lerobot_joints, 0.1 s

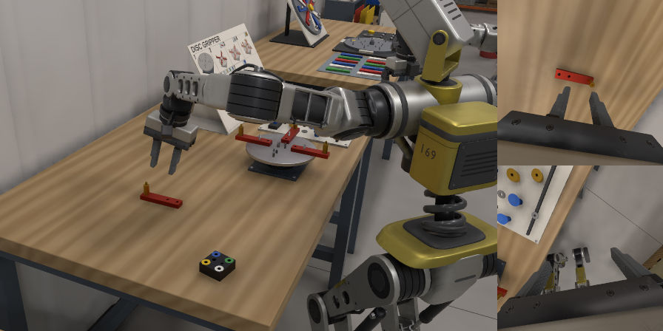R joints 112 51 -97 116 -73 94 -115, 378 -189 162, 0 0 -100, 0 -100 0, 110. L joints 49 121 -61 112 -84 67 -42, 257 572 102, 14 18 -97, 61 76 22, 37. Torso joints 337. Base. Camera -810 827 662, 81 -36 -45, -38 -92 5
{"right_j1.pos": 112.4, "right_j2.pos": 50.9, "right_j3.pos": -96.6, "right_j4.pos": 115.9, "right_j5.pos": -72.6, "right_j6.pos": 93.7, "right_j7.pos": -115.2, "right_grip.pos": 100, "left_j1.pos": 49.0, "left_j2.pos": 121.1, "left_j3.pos": -60.9, "left_j4.pos": 111.6, "left_j5.pos": -84.0, "left_j6.pos": 67.4, "left_j7.pos": -41.9, "left_grip.pos": 34, "t1.pos": 337.0, "forward.pos": 0.0, "left.pos": 0.0, "turn_left.pos": 0.0}

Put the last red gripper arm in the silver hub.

{"right_j1.pos": 112.4, "right_j2.pos": 50.9, "right_j3.pos": -96.5, "right_j4.pos": 116.0, "right_j5.pos": -72.6, "right_j6.pos": 93.7, "right_j7.pos": -115.2, "right_grip.pos": 100, "left_j1.pos": 49.1, "left_j2.pos": 120.0, "left_j3.pos": -61.3, "left_j4.pos": 109.9, "left_j5.pos": -82.3, "left_j6.pos": 68.7, "left_j7.pos": -61.2, "left_grip.pos": 34, "t1.pos": 337.0, "forward.pos": 0.0, "left.pos": 0.0, "turn_left.pos": 0.0}
